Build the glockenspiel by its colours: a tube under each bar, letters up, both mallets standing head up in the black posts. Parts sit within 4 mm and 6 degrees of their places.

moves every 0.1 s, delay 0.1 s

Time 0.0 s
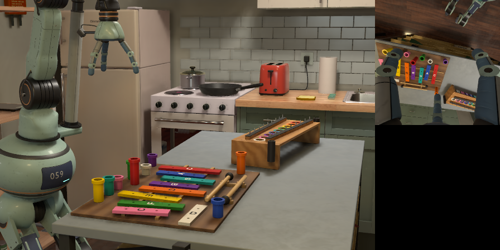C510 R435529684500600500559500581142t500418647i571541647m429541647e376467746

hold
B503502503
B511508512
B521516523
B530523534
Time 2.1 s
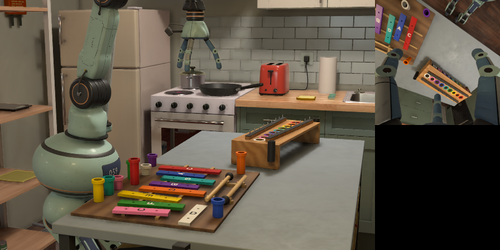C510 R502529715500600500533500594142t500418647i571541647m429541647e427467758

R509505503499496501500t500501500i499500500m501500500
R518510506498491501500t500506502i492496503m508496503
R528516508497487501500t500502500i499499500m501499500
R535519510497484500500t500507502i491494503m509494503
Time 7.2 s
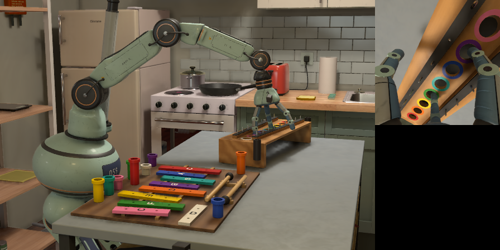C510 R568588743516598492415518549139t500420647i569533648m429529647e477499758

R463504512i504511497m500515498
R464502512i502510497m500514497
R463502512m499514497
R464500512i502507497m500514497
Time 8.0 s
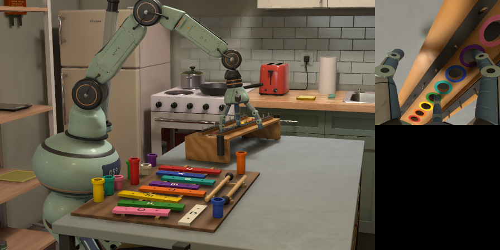C510 R541589753513599493415515550142t500420647i568542646m431541647e459482761

R476501508i503502498m500511497
R481501506
R486500504
R490500503i504503498m499509497
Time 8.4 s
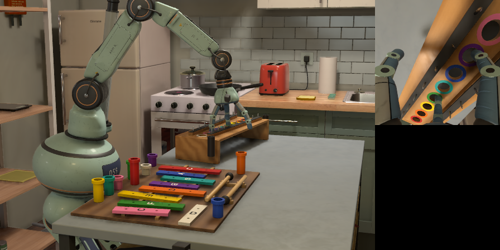C510 R534589755513599493415515550142t500420647i568540646m431542646e454478762

hold
Rm499508498
hold
hold
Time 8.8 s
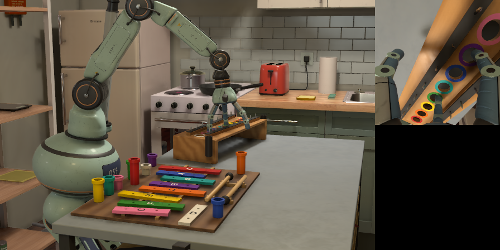C510 R532589756513599493415514550142t500420647i568541646m432543646e453478762

Ri504502499m498506498
Rm498505498
Ri504501499
Rm498504499
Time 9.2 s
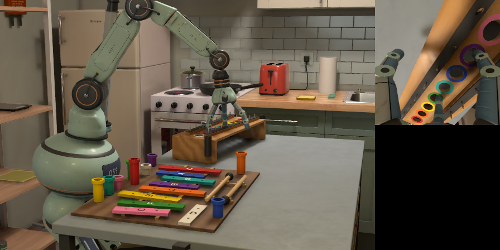C510 R532589756512599493414514550142t500420647i569542646m432544646e453478762

Ri504500499m498503499
Ri504499499m498502499
Rm498501499
R500494500t500505500i497496500m502495500
R500484500i496496500m503494500
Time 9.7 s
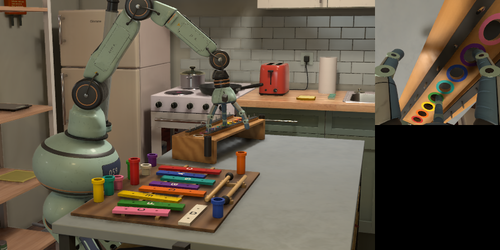C510 R532588756512599493414514549142t500421647i570541646m431544646e453478762

R495476493500503501500t500512500i489494500m509490500
R487473479501509501500t500507501i495497501m504496501
R479475466501513501500t500510502i485492503m514491503
R473483458501514501500t500502500i494496500m507496500
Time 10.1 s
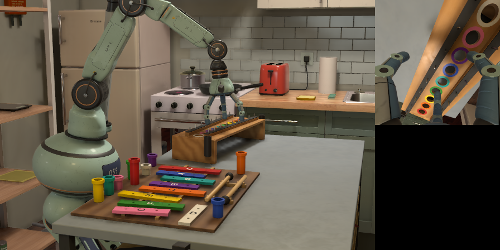C510 R527577748511599493420513559123t500432648i561535648m439535647e445474760

R471490454501515502500t500505499i492495499m508495499
R470495453501515502500t500504498i495497498m506497498
R470497453501515502500t500507499i492496499m508495499
R470498453501515502500t500508500i491495500m509495500
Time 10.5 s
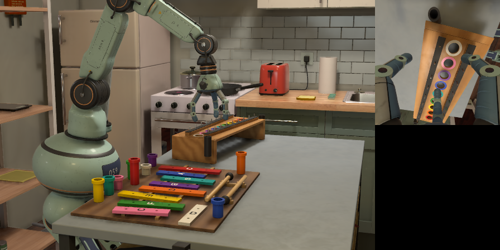C510 R512574725507600494437509577100t500439646i549529647m451528646e438471757

R470500453500515502500t500509500i490494500m511494500
R470501453500515502500t500508500i491495500m505497500
R470502453501515501500t500508500i491494500m509495500
R470502452501515501500t500507500i496497500m504497500
